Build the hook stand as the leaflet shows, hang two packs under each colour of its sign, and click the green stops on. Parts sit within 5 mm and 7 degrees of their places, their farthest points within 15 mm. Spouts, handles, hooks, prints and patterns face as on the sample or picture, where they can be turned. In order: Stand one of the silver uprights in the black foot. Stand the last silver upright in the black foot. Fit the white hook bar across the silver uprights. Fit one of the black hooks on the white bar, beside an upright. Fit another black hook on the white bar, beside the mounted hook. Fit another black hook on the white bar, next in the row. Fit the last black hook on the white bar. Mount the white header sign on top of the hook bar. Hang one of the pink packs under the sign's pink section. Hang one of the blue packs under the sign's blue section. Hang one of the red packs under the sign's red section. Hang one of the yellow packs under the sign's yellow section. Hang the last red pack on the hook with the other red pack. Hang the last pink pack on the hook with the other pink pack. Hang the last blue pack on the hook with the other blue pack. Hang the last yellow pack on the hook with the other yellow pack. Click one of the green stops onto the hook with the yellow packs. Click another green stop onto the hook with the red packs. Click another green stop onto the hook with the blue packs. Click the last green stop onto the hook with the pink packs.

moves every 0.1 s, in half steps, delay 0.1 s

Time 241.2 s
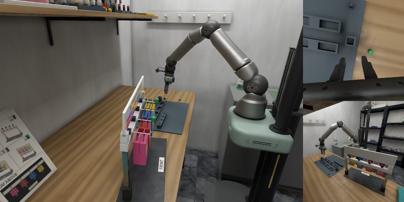C522 R529627600486599500501500600036e584514543

R508524556
R504514534
R501506514
hold
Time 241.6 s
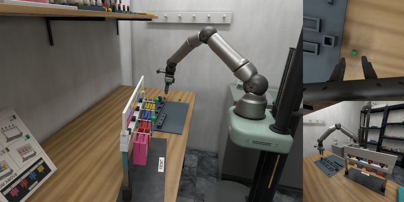C522 R531632611485599500501500600036e584521552

hold
hold
R496512501
R494524501
R492542500
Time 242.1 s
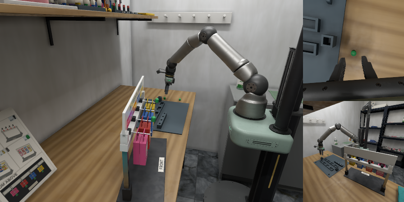C522 R531633611485599500501500600036e583522552

R490550500
R492546500
R496532499
R498514500
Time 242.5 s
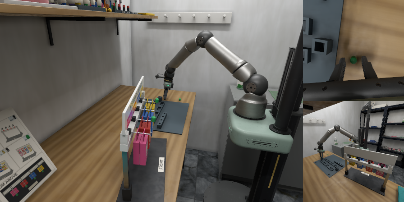C522 R529642611485599500501500600036e580528555

hold
R500500500
R500500500500500500464
R500500500
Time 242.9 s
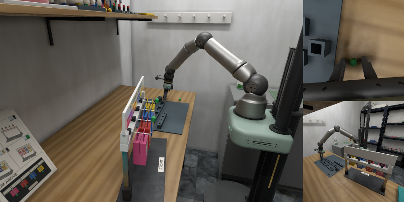C522 R528644611485599500501500600036e580529556

hold
hold
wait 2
R500498500
R500488498
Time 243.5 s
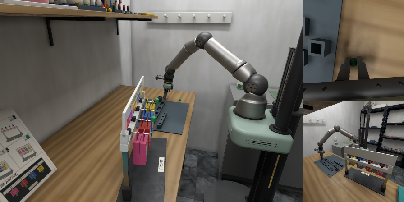C522 R528644611485599500501500600015e580529556

R499472496
R498452482
R495434464
R492430442
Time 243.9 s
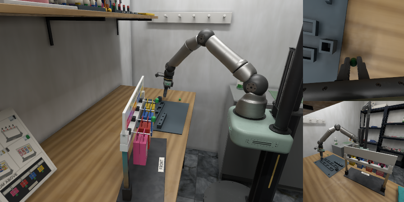C522 R528636609485599500501500600015e581525553

R490434424
R489440414
R488446410500502500500
R487452406
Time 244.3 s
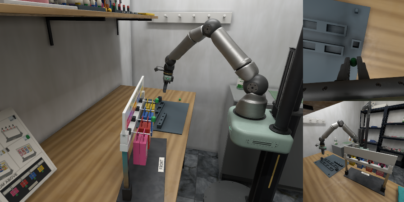C522 R526622592485599501501499600015e584512541

R485454405
R485454405
R485454407
R485452407500502500500
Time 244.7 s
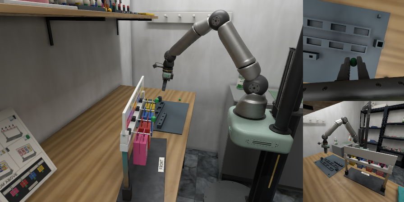C522 R523613574484599501502499600015e588502526

R483450407
R483452407498502500500
R485456407499502502500
R486460402
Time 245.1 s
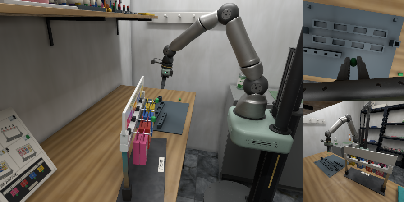C522 R519601550484599501503500600015e594495514

R486462401500502502500
R486466401
R488468400
R488470400499502502500
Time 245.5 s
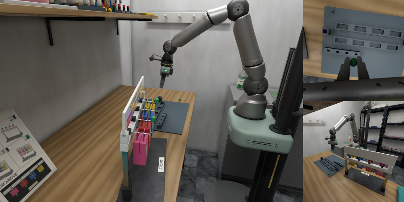C522 R517593528482598502505499600015e601490504

R488470400
R488470400
R487470398500502502500
R487472398
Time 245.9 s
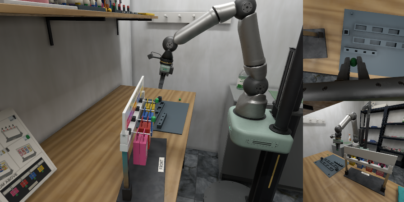C522 R514586506481598502506500600015e605488498

R489472398
R487474398499500502500
R487476398499502502500
R487476398
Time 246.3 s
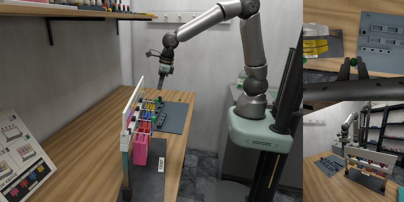C522 R512581486480598502507500600015e606488493

R487478398e489506466
R489480396500500502500e487508462
R488482394501502504500
R487486396
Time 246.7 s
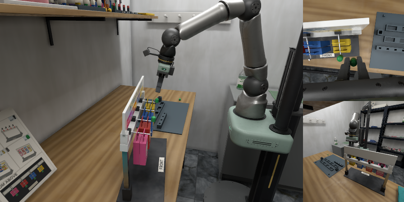C522 R509576461479598502508500600015e604489486

R487492398499502502500
R490504408
R493512419
R494516442500500502500
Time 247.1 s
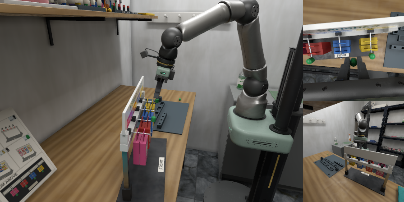C522 R507575439477597502509500600015e599493478

R496514466
R497508486
R499502496498500500500
hold
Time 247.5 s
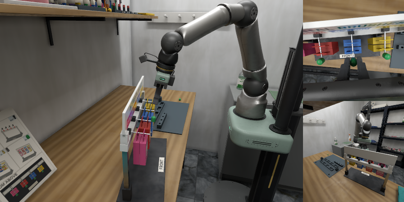C522 R506577433477597503509500600015e596495473

hold
R500518500
R500534500
R500532500
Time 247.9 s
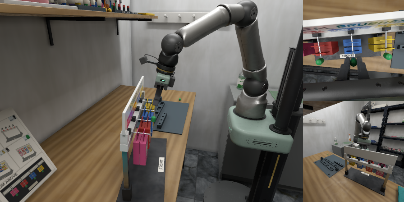C522 R506579433477597502510500600015e596495473

R500522500
R500518500501502504500
R500516500501500506500
R502508500501500506500
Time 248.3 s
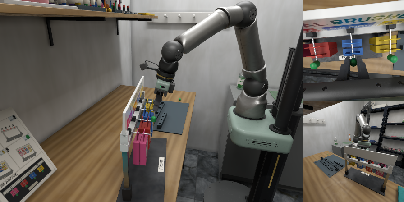C522 R506584433475597502510500599015e595496472

hold
R500502500500500500500
hold
hold
R500508500500500502500
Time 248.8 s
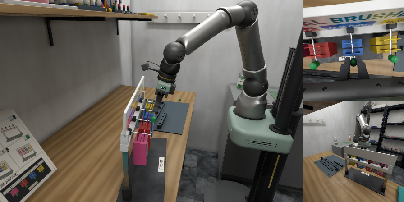C522 R506585433473596503510500599015e595495472

R500514500501500506500
R502516500500500508500
R500518500499500506500
R498522500501500504500
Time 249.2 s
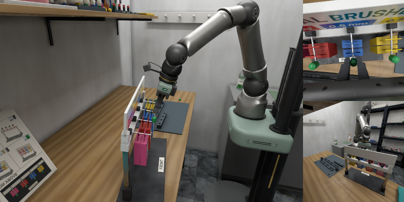C522 R507586432469595503510500599015e597495472

R498522500
R498522500
hold
hold
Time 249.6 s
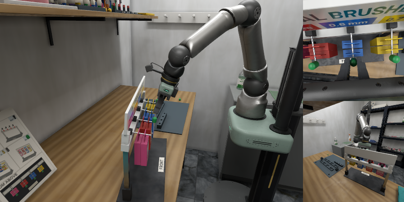C522 R507587432466594503510501599015e598495472

R496510501501500494500
R494498501499500488500
R492490502499500480500
R492484502498500476500
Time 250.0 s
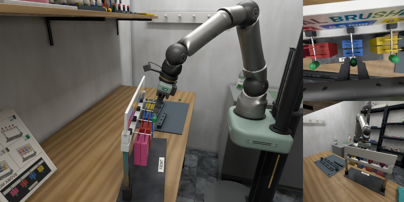C522 R506586432472596503510500600015e596495472

R492484502496500476500
R494484501497500480500
R496490501499500488500
hold
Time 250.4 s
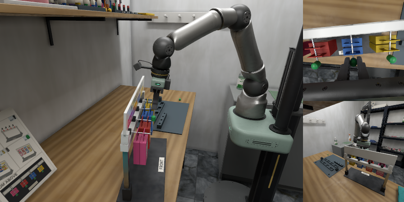C522 R505583433487599501510500600015e589499472

hold
hold
R502506500501500512500
R504512499501500522513
R506508499502500516500
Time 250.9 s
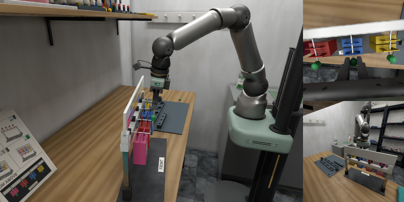C522 R505583433486599501510500600015e590498472

hold
hold
R500498500
R502488500
